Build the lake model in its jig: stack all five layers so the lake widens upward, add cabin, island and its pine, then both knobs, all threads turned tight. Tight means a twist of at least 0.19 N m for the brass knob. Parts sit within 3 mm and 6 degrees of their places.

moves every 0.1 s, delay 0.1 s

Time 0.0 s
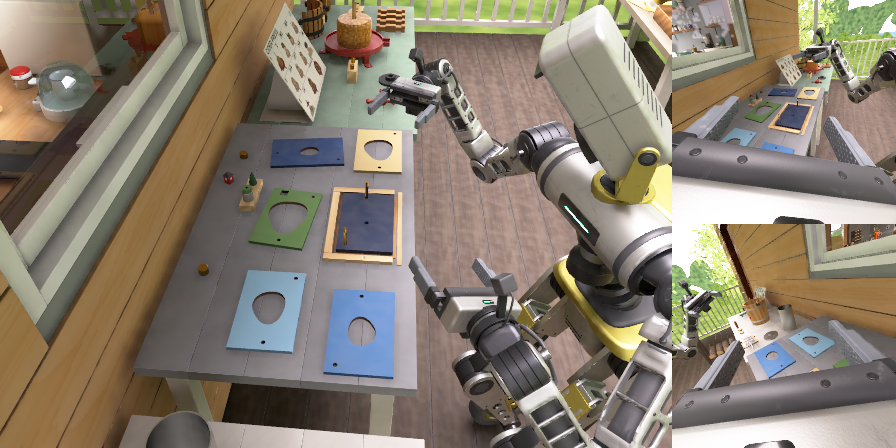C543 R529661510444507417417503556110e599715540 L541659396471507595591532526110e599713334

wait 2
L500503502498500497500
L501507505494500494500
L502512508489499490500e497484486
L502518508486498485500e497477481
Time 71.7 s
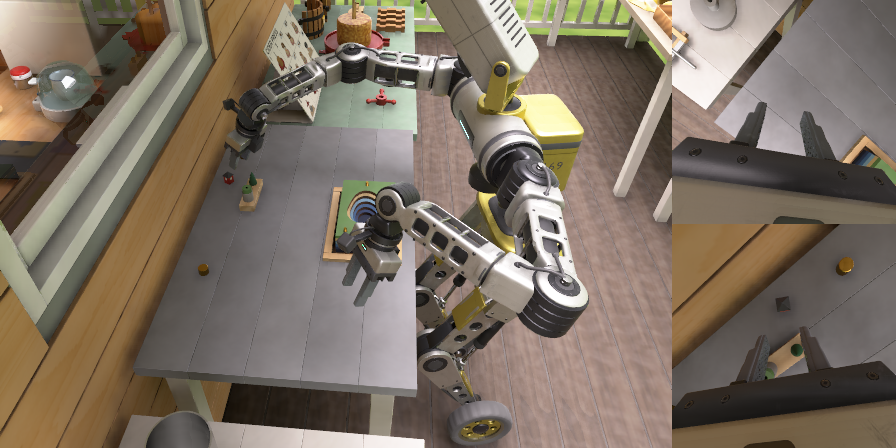C543 R428717548466592521553500585040e507660577 L505700414465593486461500592045e579660376

R473517518502504503500
R483520511501503502500
R492519505
R497512500
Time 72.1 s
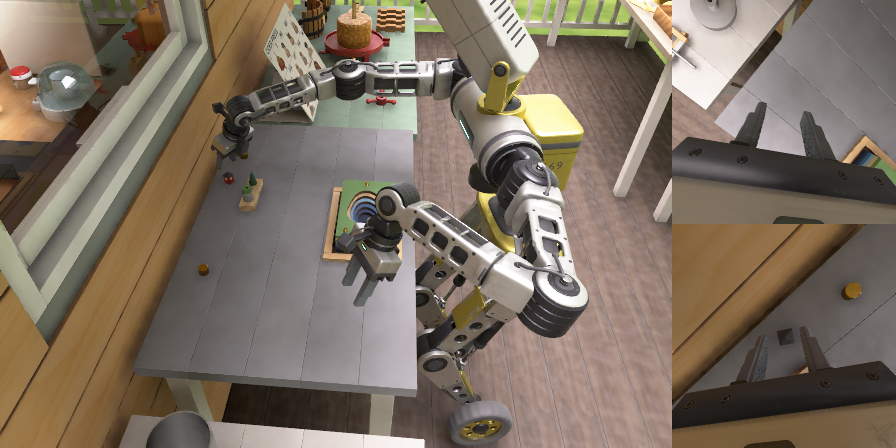C543 R418725555465590525558500582040e505666566 L505700414465593486461500592045e578660376

R499504499
hold
hold
R500500500
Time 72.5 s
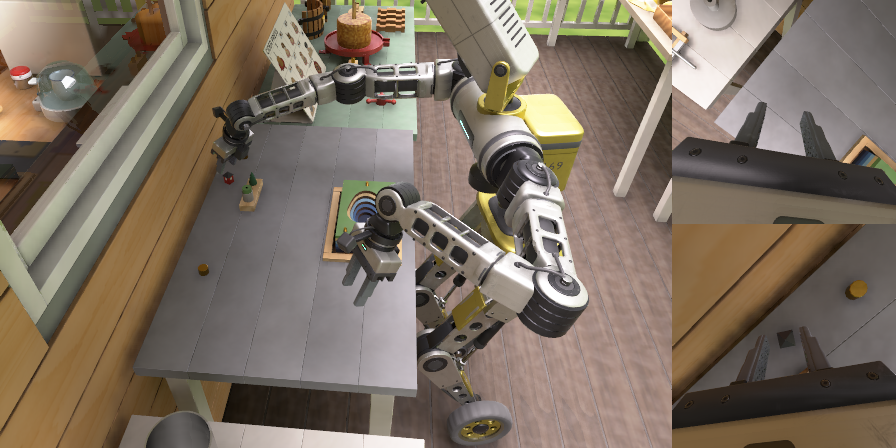C543 R418727555465590525558500582040e505668565 L505700414465593486461500592045e578660376

R500502500
R500505500
R500506500500499500500
R500506500
R500506500
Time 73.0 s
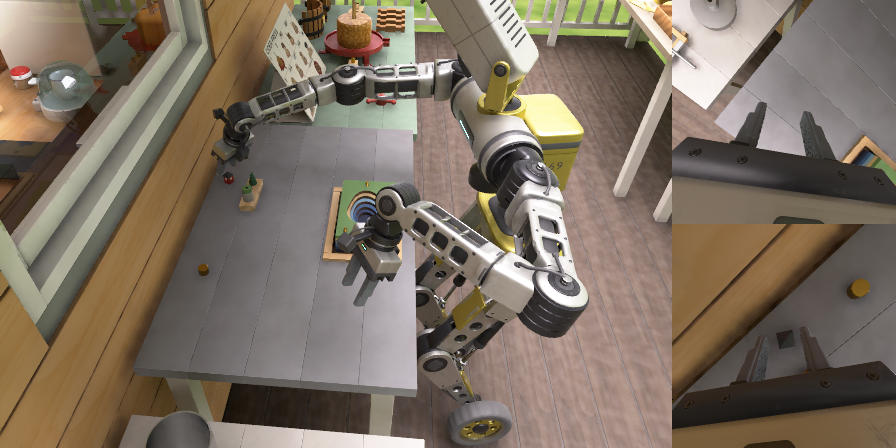C543 R418728555465590525557500582040e505669565 L505700414465593486461500592045e578660376

R500506500
R500506500
R500506500
R500506500
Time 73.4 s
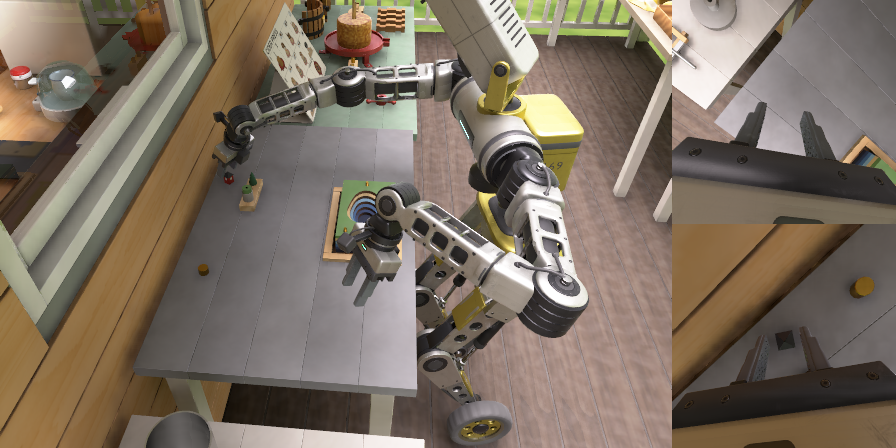C543 R418731555465590525557500582040e505671564 L505700414465593486461500592045e578660376

R500506500
R500506500
R500506500
R500506500
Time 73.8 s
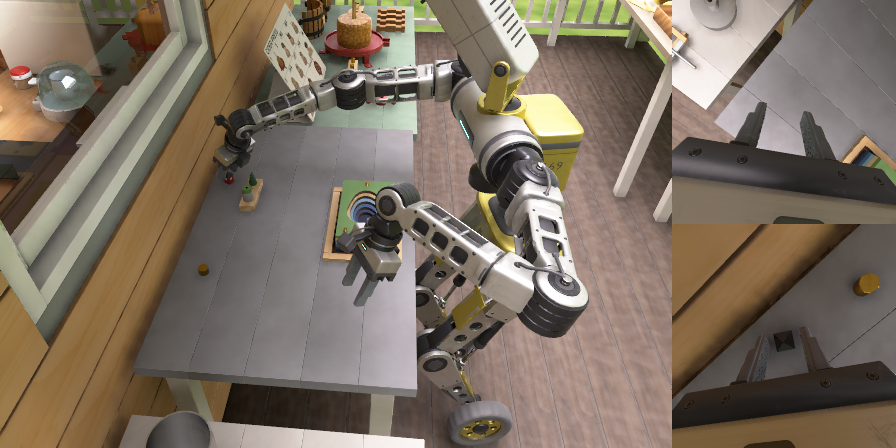C543 R418733555465590525557500582040e505672563 L505700414465593486461500592045e579660376

R500506499
R500504499
hold
hold
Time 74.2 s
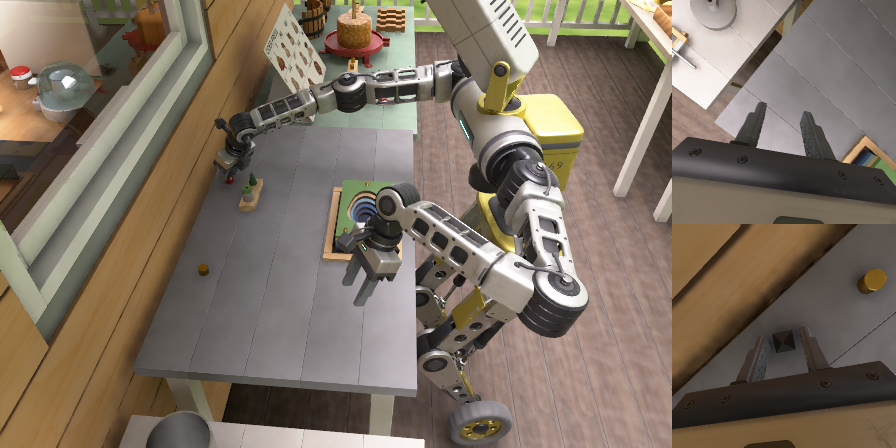C543 R418736555465590525557500582040e505673562 L505700414465593486461500592045e579660376

R500500500500500500473
hold
hold
hold
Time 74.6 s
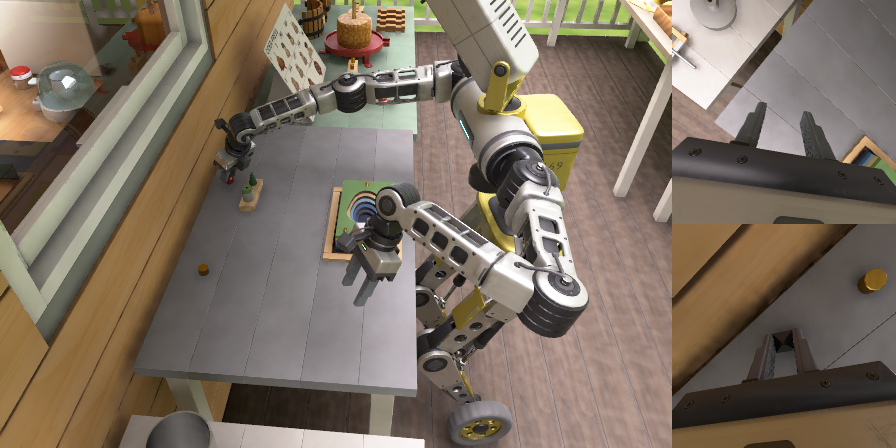C543 R418736555465590525557500582023e505673562 L505700414465593486461500592045e578660376

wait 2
R501490500
R502478499500499500500
R507465495500496500500
R515459489500491499500
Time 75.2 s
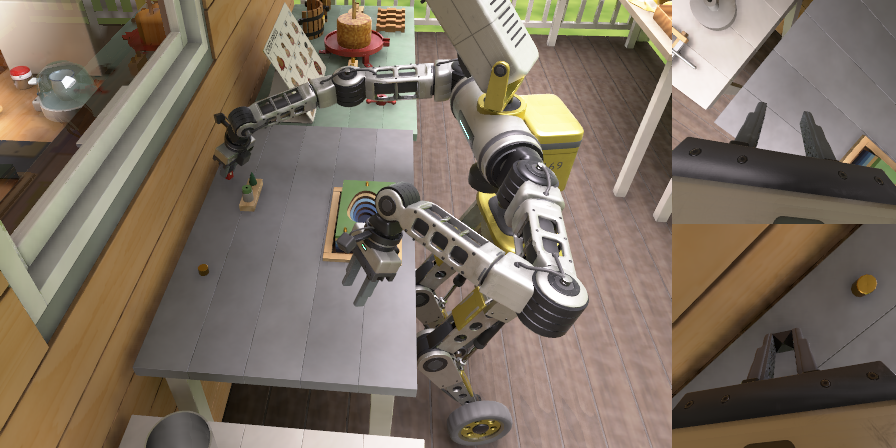C543 R419729554464590524556500583023e505671565 L505700414465593486461500592045e578660376

R525460482500485498500
R533467475500481498500e510471535
R540477470501477498500e511476531
R544485468501475497500e511485527
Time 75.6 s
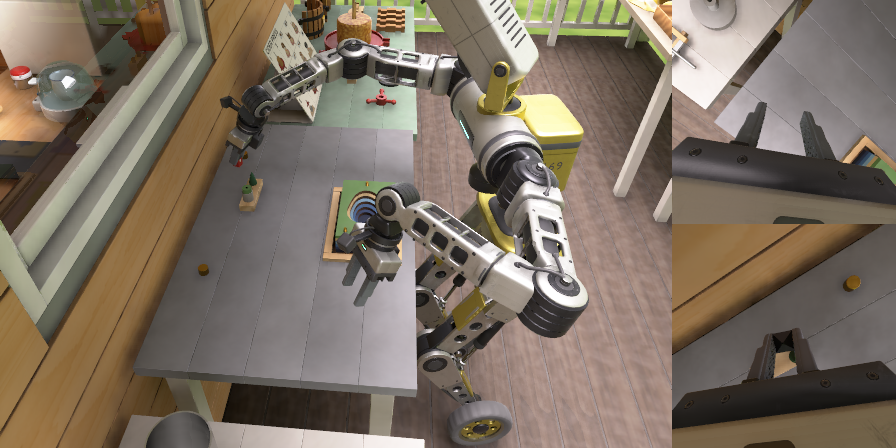C543 R430714546460590516535499594023e508659580 L505700414465593486461500592045e579661376

R545491467501473497500
R545495466501473497500
R546499465501473498500
R546500465501473498500
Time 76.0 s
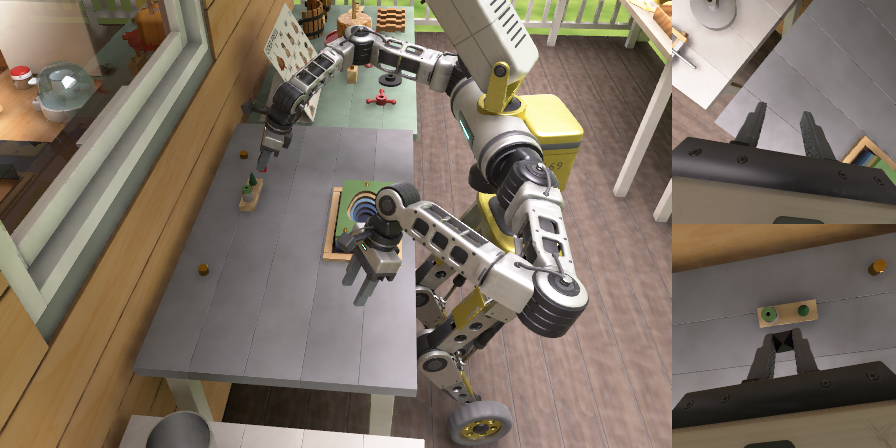C543 R449710532460591503498496600023e512654590 L505700414465593486461500592045e578661376

R546501465502473498500
R546501465502473498500
R547501465502473498500
R547500466502473499500e498495494
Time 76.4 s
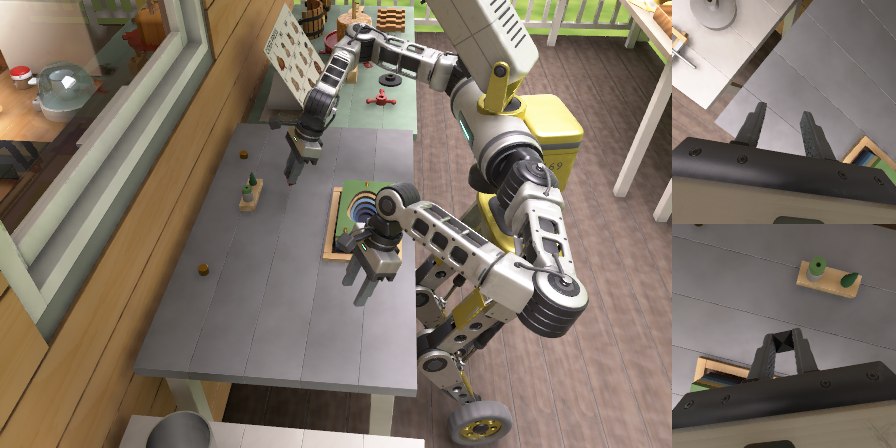C543 R469710518463592490459494591023e513653592 L505700414465593486461500592045e578661376

R547500467502473499500e497494491
R547500467502473499500
R546501467502474499500
R545501468502474500500
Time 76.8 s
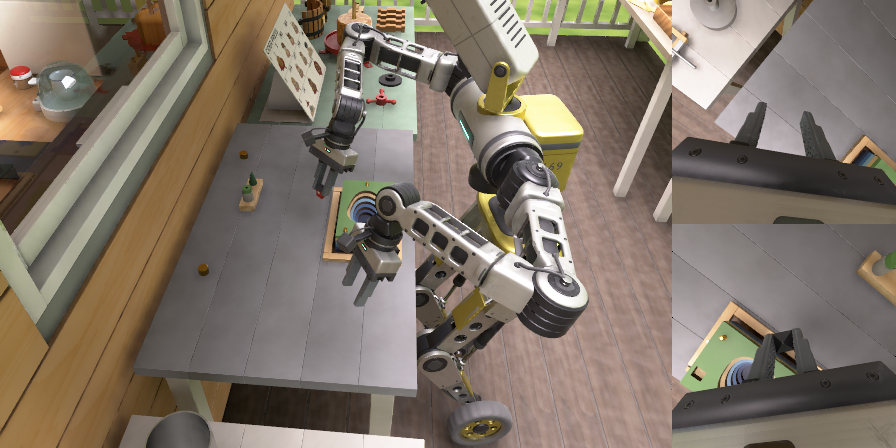C543 R489710504470593479427491568023e511651588 L505700414465593486461500592045e578661376

R543502470502475500500
R541502472502477500500
R538503474501479500500
R536503475501480500500e495497475
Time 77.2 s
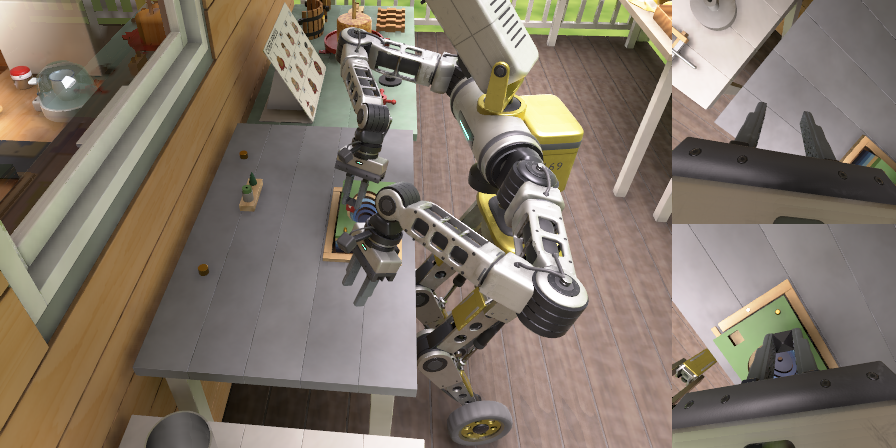C543 R507711492478594473408489538023e508651579 L505700414465593486461500592045e578661376

R533505477501481500500
R528508480501483501500
R520512486500488501500
R511513493500494500500
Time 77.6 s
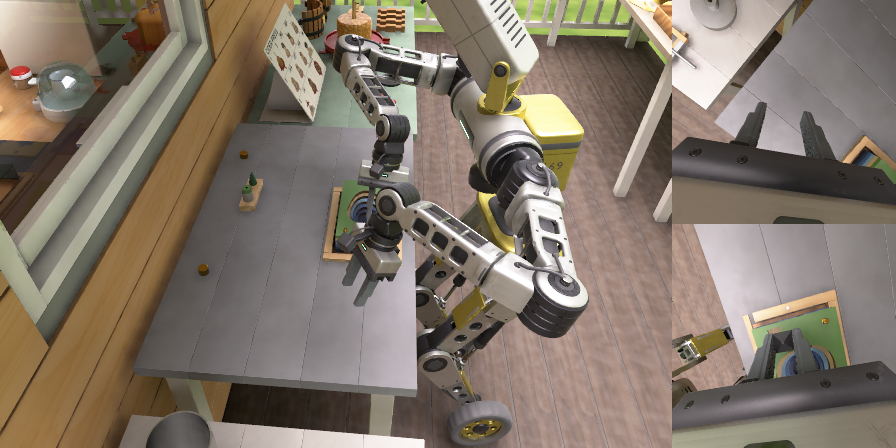C543 R521714483484594470402488512023e507651568 L505700414465593486461500592045e578660376

R505509498
R501504499500499500500
hold
R500500500
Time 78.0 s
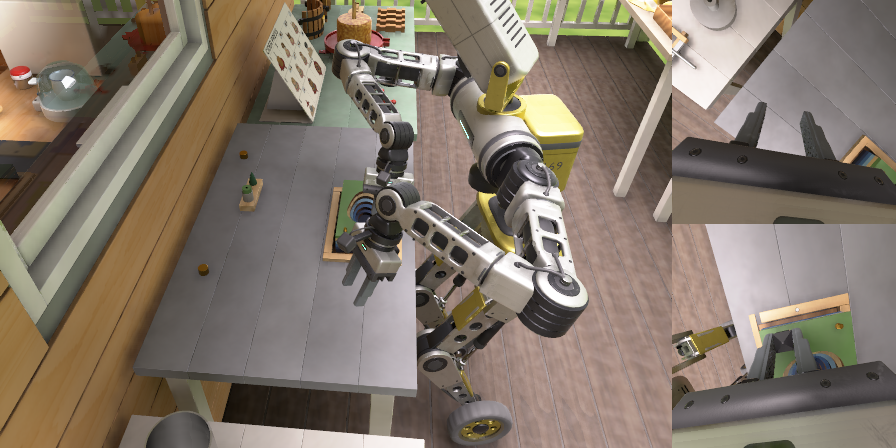C543 R523717482486594469401488509023e506653565 L505700414465593486461500592045e578660376

hold
R500503500
R500507500
R500508500
R500506500
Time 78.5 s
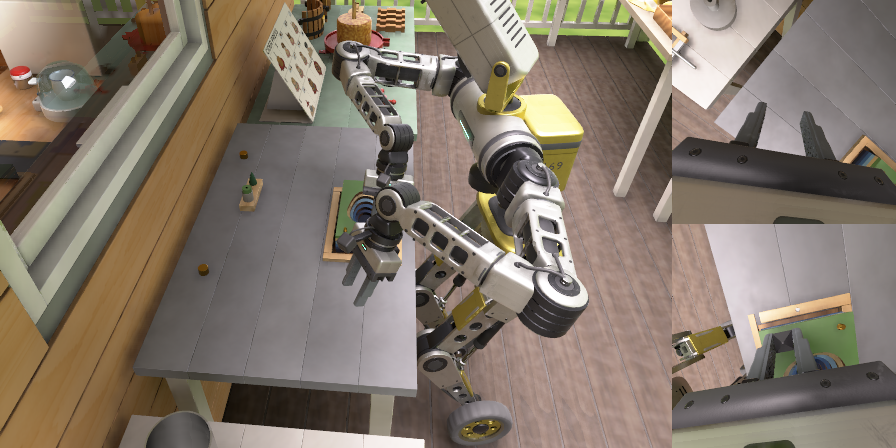C543 R523719482486594469401488509023e506654565 L505700414465593486461500592045e578660376

R501503499
R501501499500500499500
R500501500496500496500
R499501501491500493500
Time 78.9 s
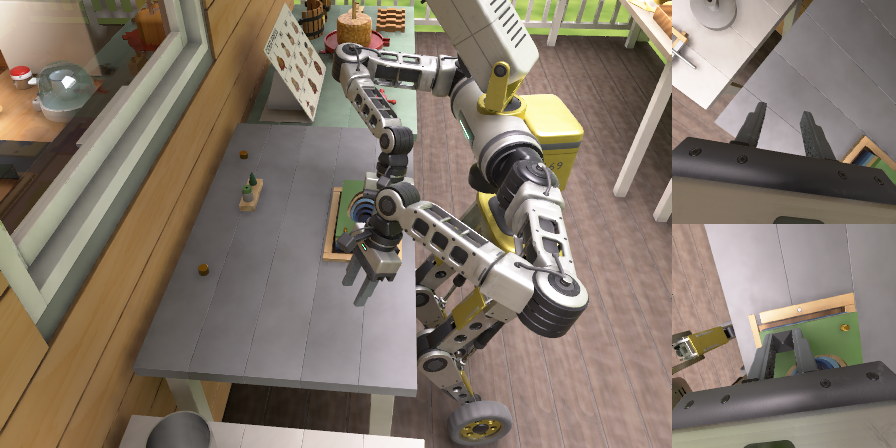C543 R523720481486594469401488509023e506655565 L505700414465593486461500592045e578660376

R498502502490500493500
R498503501492500494500
R499504500
R500505500
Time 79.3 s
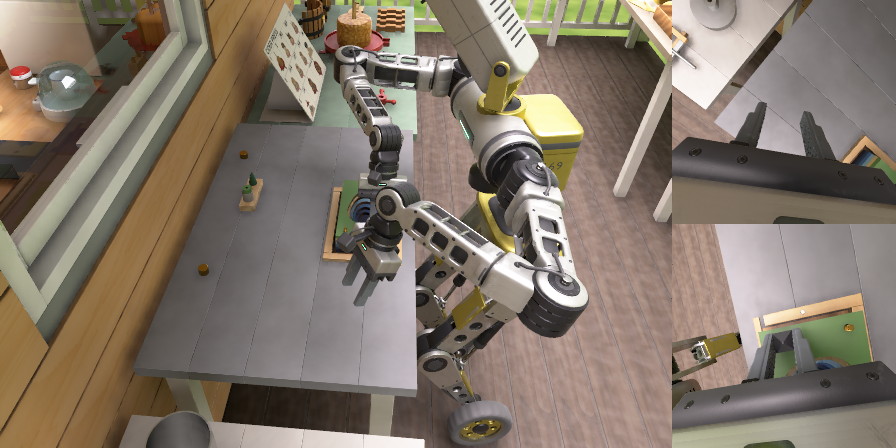C543 R522721482495591458400499509023e506661574 L505700414465593486461500592045e578660376

R500504501500500500500
hold
hold
hold
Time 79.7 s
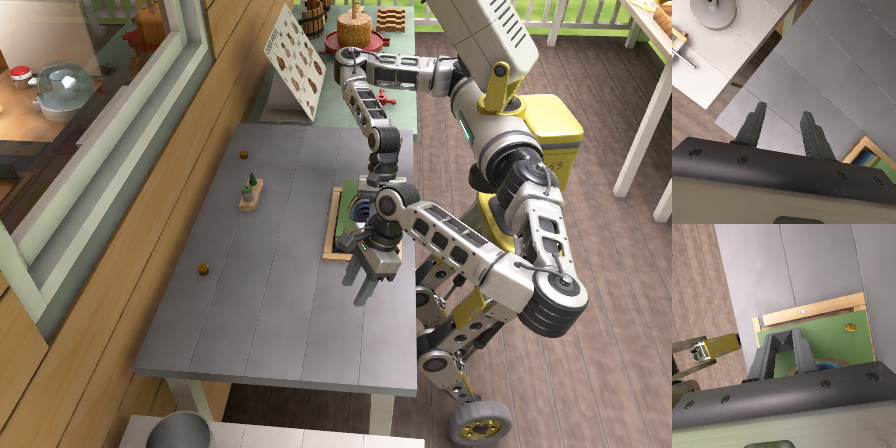C543 R522722482496590457400500509023e506662575 L505700414465593486461500592045e579660376

R500500500500500500511
hold
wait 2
R500495500
R500486500
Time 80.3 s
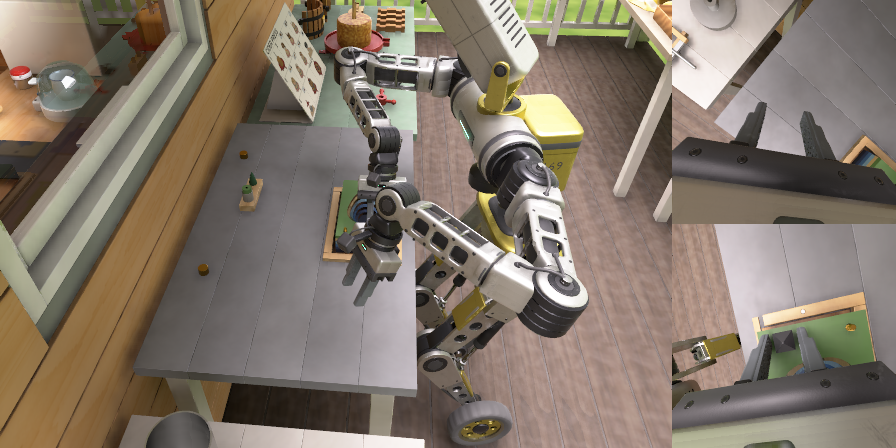C543 R522722482496590457400500509034e506662575 L505700414465593486461500592045e578660376

R495477502500503500500
R486471507500507500500e504482510
R474474513500513500508e506482516
R462484520500519500500e508487520
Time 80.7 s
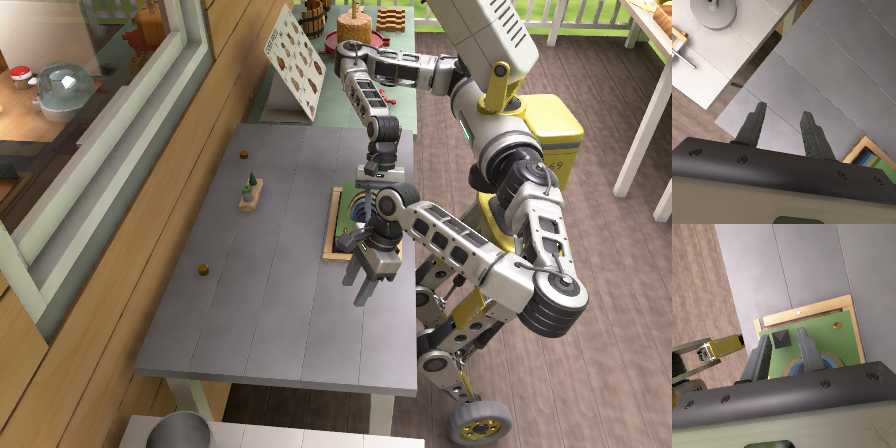C543 R520714483494590457401500514034e507657577 L505700414465593486461500592045e578660376

R454492524500524499500e508494521
R451496526501525499500
R451498526501525500500
R452499526500525501500
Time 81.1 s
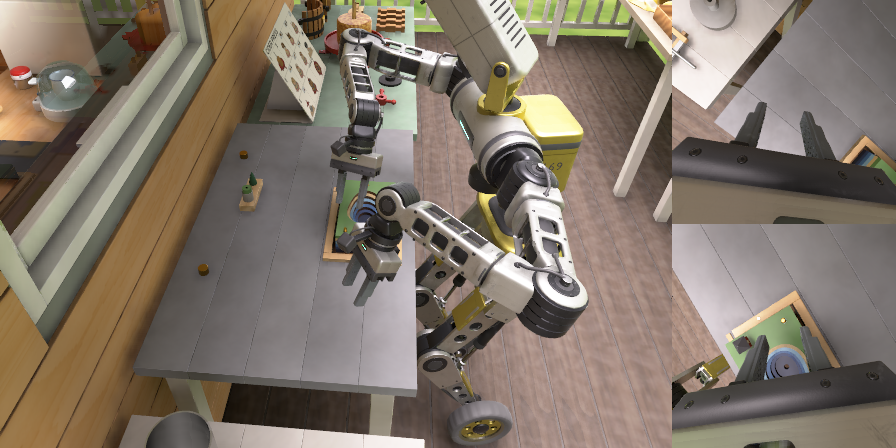C543 R501709493482590462410501545042e510653586 L505700414465593486461500592045e578661376

R452499526500525500500
R452499526500525500500
R453500526501525500500
R455501526501524500500
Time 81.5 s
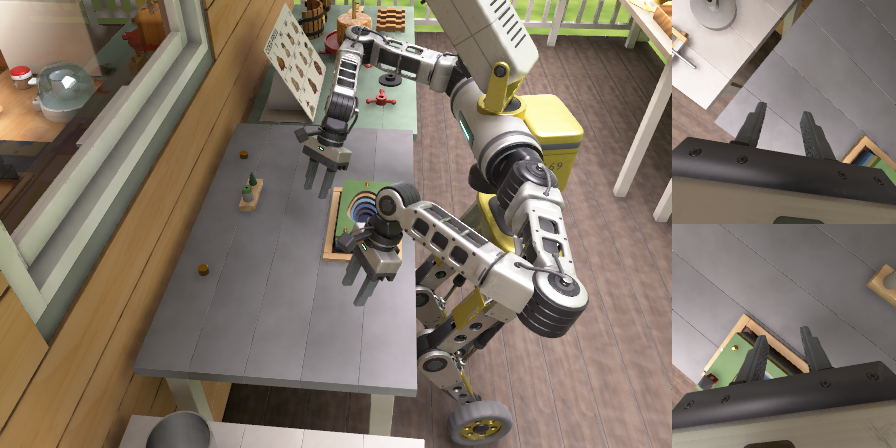C543 R483708502471591469429501571042e512654590 L505700414465593486461500592045e578661376

R456502525500523500500e499498497
R457502525500523501500
R458502524501522501500
R460505523501521500500
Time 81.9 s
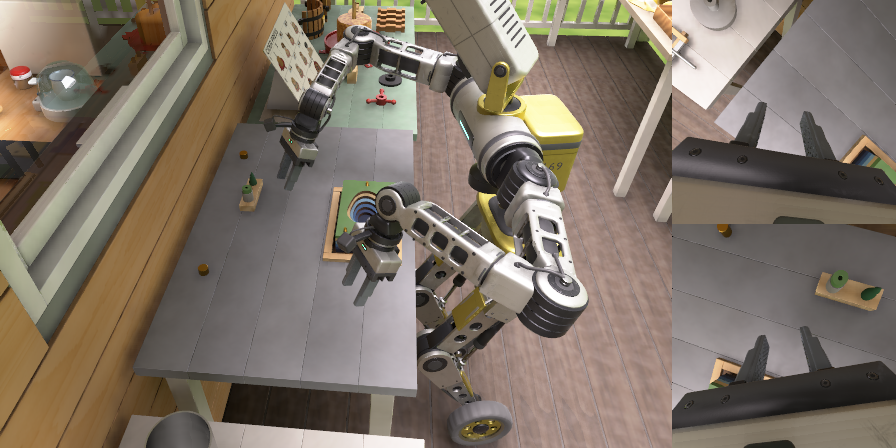C543 R464709513462591482458501591042e511654589 L505700414465593486461500592045e578661376

R462507522500521500500
R464508522500520500500
R467512519500518500500
R471517517500515501500
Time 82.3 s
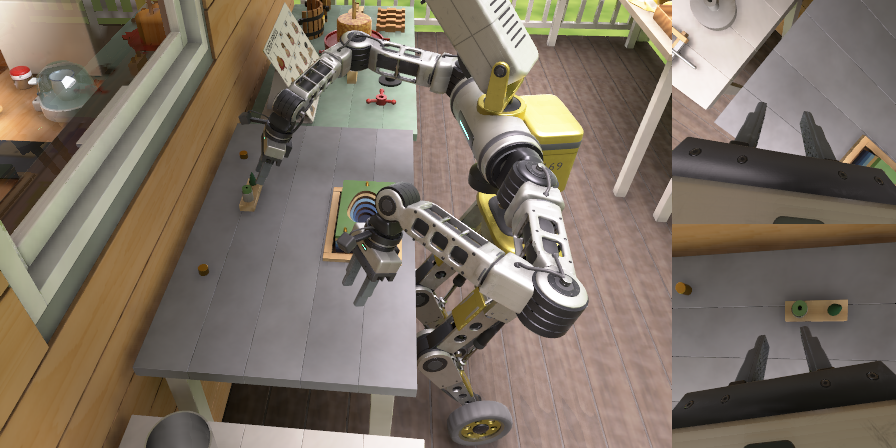C543 R447711522459591495489500599042e509656584 L505700414465593486461500592045e578661376

R480520512500511501500
R490520506500506500500
R496515502
R499507500
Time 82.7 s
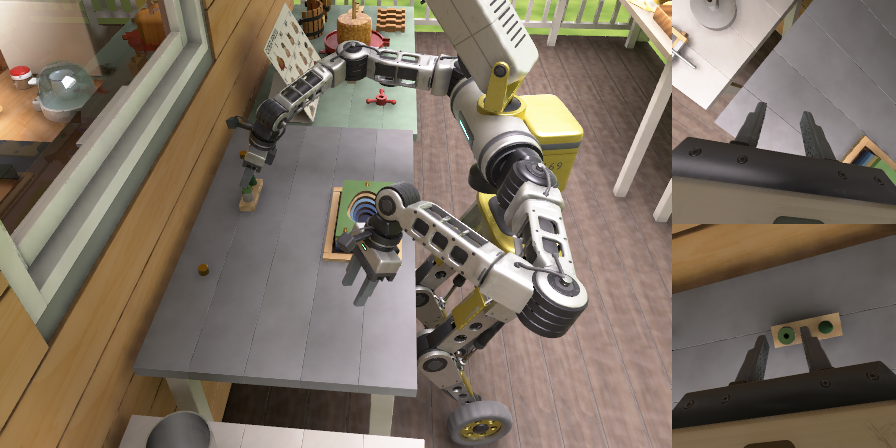C543 R436720529459591503509500600042e507661579 L505700414465593486461500592045e578661376

R500502499500500501500
R501500499
hold
hold
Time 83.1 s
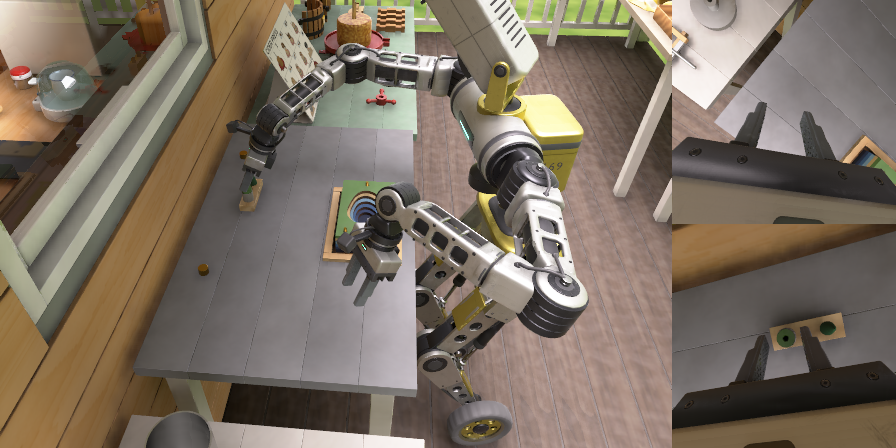C543 R436722529458591504510500600042e507662579 L505700414465593486461500592045e578661376

R500501500
R500503500
R500506500
R500506500
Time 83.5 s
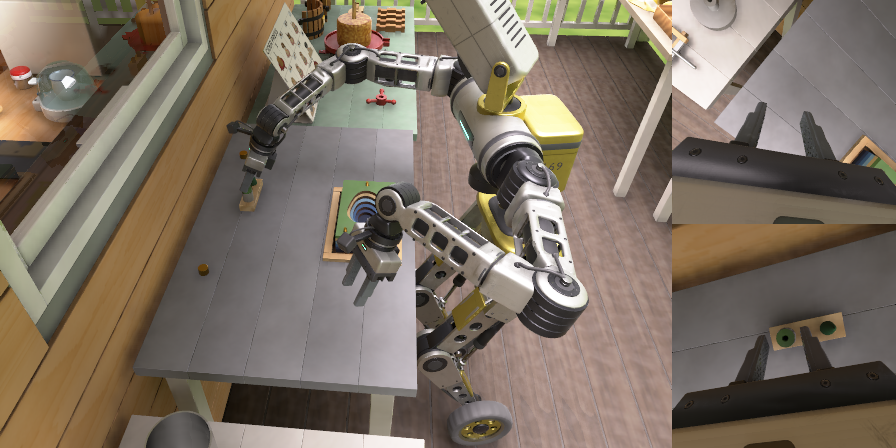C543 R436722529458591504510500600042e507662579 L505700414465593486461500592045e578661376

R500506500
R500506500
R500506500
R500506500
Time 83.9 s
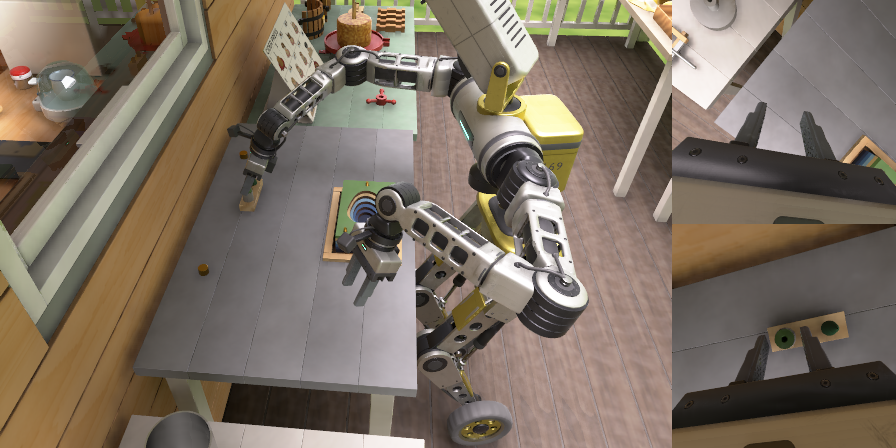C543 R436725529458591504510500600042e507663579 L505700414465593486461500592045e578661376

R500506500
R500506500
R500506500
R500506500
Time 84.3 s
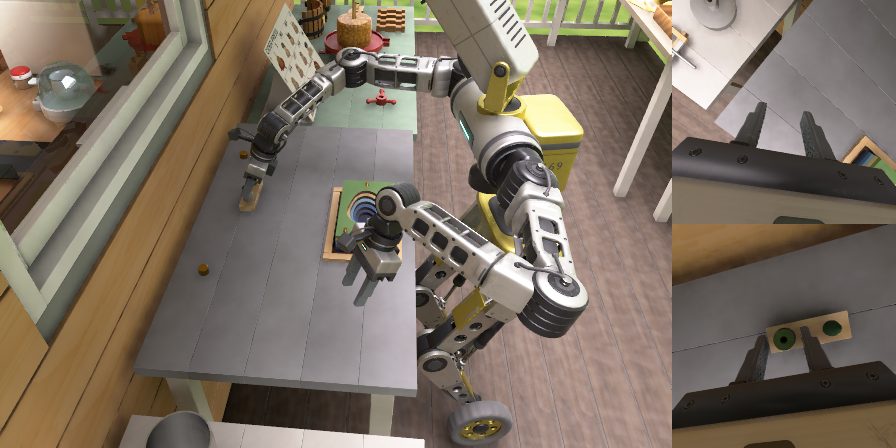C543 R436728529458591504509500600042e507664579 L505700414465593486461500592045e578661376

R500505500
R500504500
hold
R500501501
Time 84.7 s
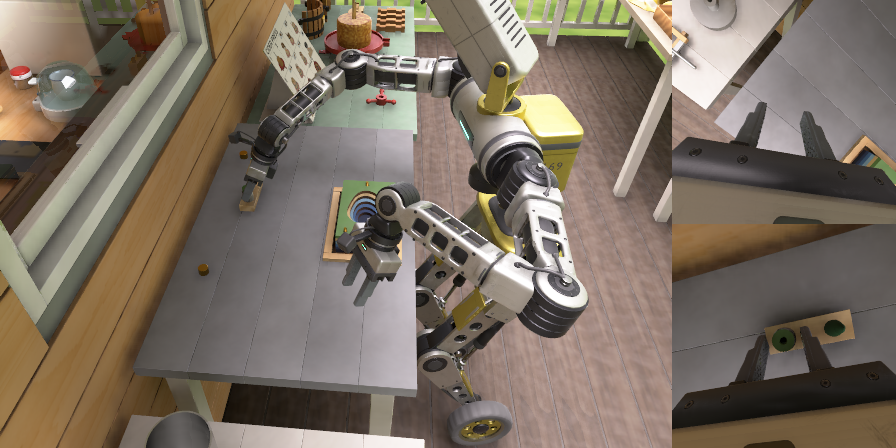C543 R436730529458591504510500600042e507665579 L505700414465593486461500592045e578661376

R500500500500500500460
R500500500500500500460
R500500500500500500490
R500500500500500500490
R500500500500500500490
hold
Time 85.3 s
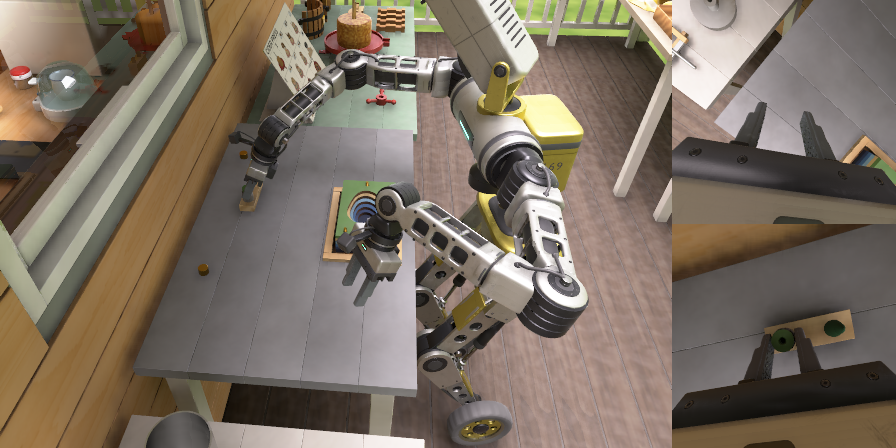C543 R436730529458591504510500600028e507666579 L505700414465593486461500592045e578661376

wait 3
R500490500
R502479500
R511469497
R523466492e505477511
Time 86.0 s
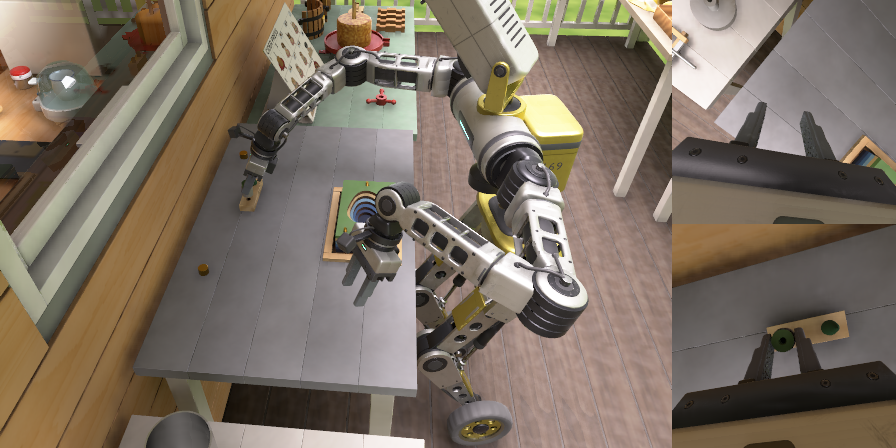C543 R437724529458591504510500600028e507664579 L505700414465593486461500592045e578661376

R535470489
R544479486
R549487485
R550491484
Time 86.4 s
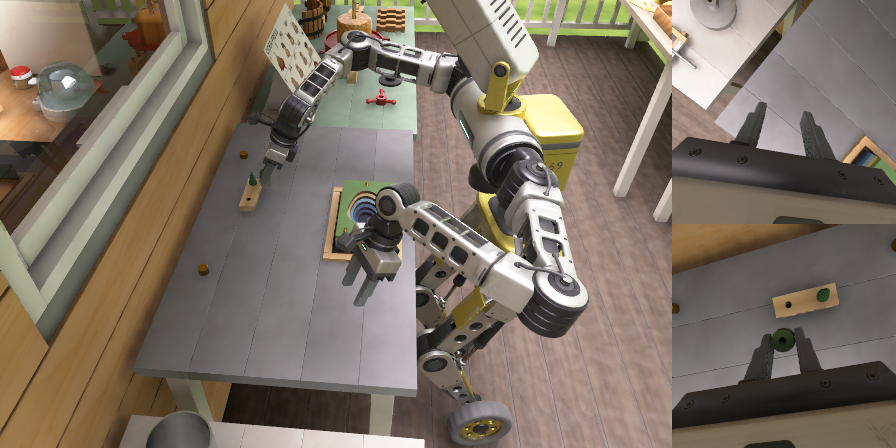C543 R452713524458591504509501600028e509655584 L505700414465593486461500592045e578660376

R551495484
R551498484
R550500484e499493493
R549501484e498492490
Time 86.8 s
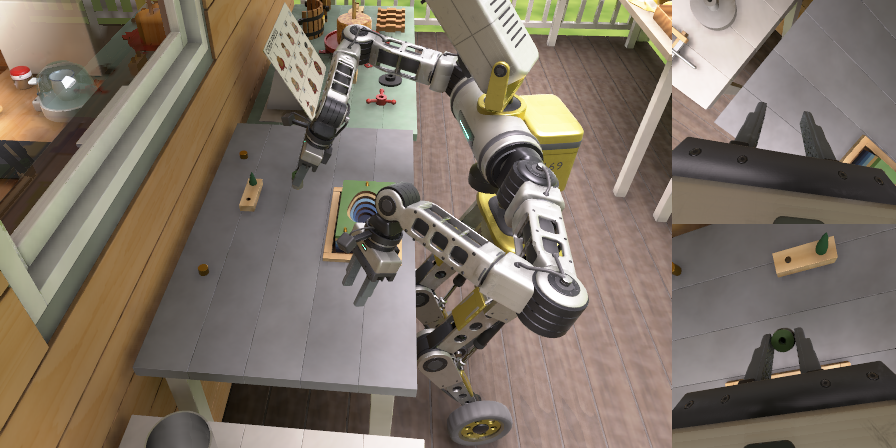C543 R474711517458591504509500600028e510652586 L505700414465593486461500592045e578660376

R548501485
R546502486
R543502486
R541503486
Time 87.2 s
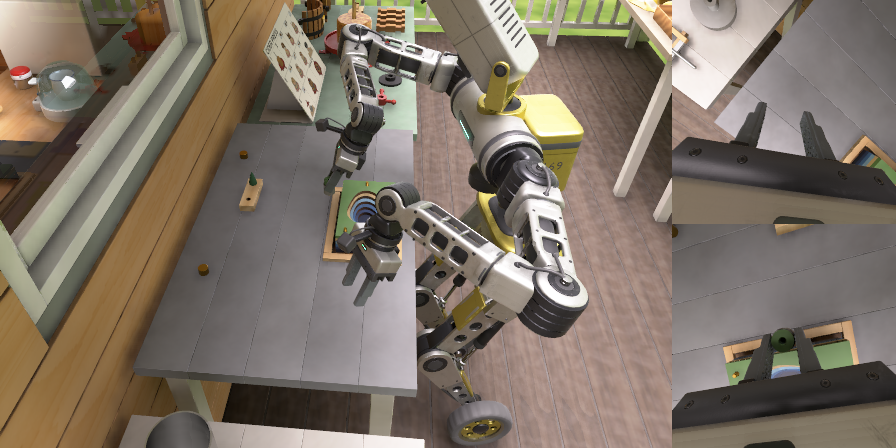C543 R494711512458591504510500600028e509649581 L505700414465593486461500592045e578660376

R538504488
R535506489e496498477
R531508490
R526511492
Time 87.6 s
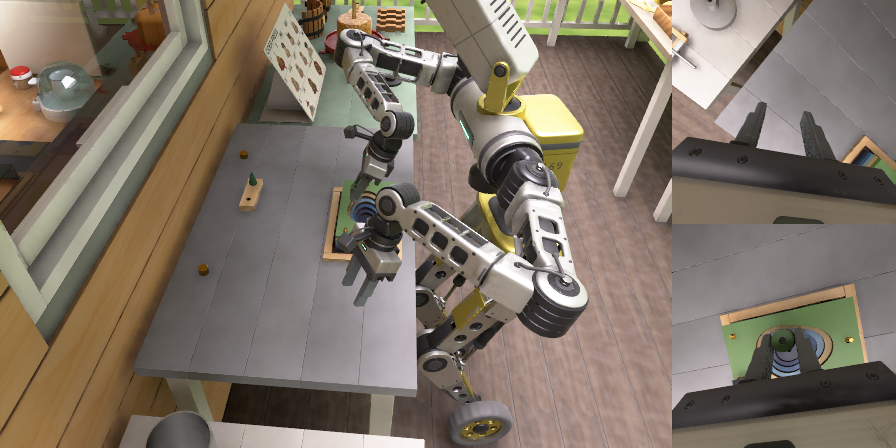C543 R510713507458591504510500600028e507649572 L505700414465593486461500592045e578661376

R515515495
R505516498
R501511500
hold
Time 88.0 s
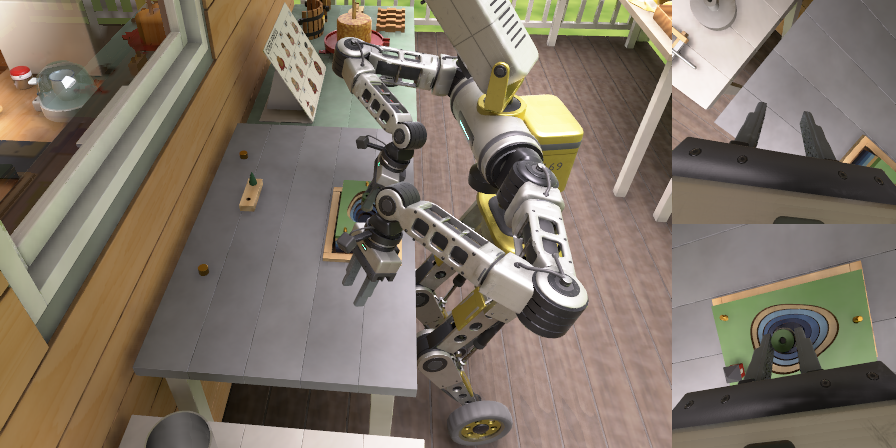C543 R515719505458591504510500600028e506652565 L505700414465593486461500592045e578661376

hold
hold
R499507500
R499514500
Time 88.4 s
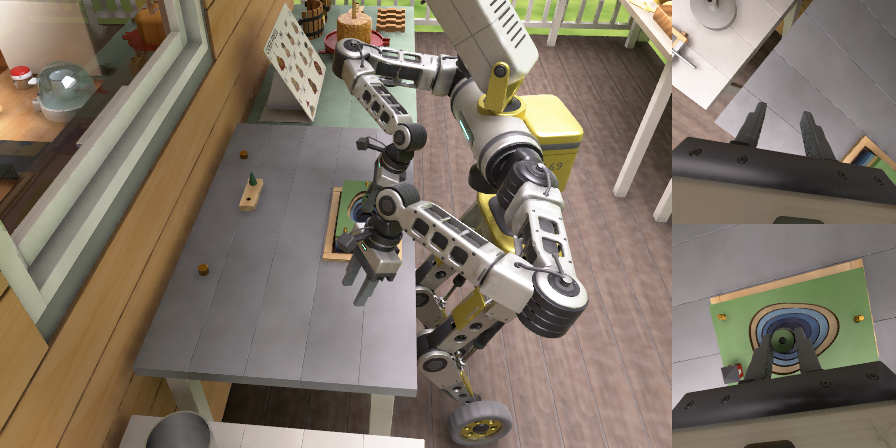C543 R515719505458591504509500600028e506652565 L505700414465593486461500592045e578661376

R500518500
R500518499
R500514499
R500509500
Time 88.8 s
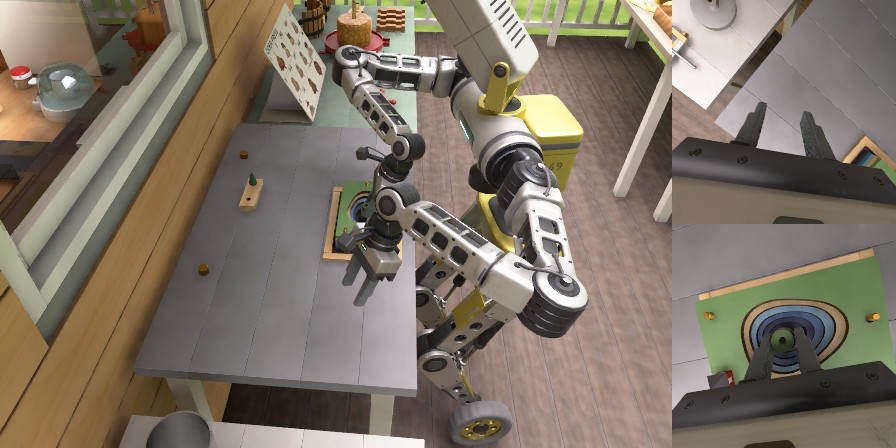C543 R515727505458591504509500600028e505657564 L505700414465593486461500592045e578661376

R500506500
R500506500
R500506500
R500505500
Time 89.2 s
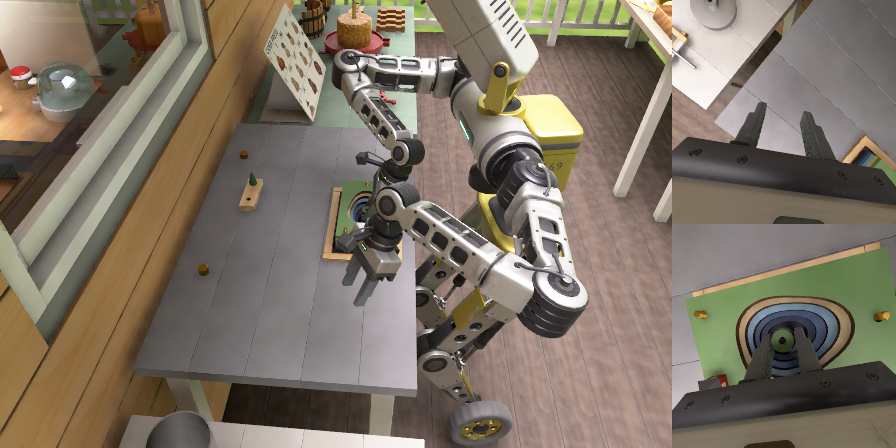C543 R515730505458591504510500600028e505659564 L505700414465593486461500592045e578661376

R500503500
hold
hold
R500500500500500500510
R500500500500500500507
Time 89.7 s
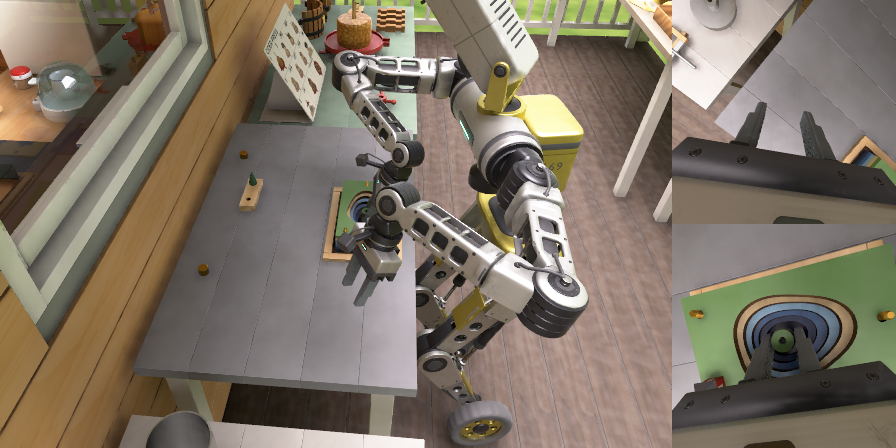C543 R515731505458591504510500600028e505660563 L505700414465593486461500592045e578661376

hold
hold
hold
hold
R500494500
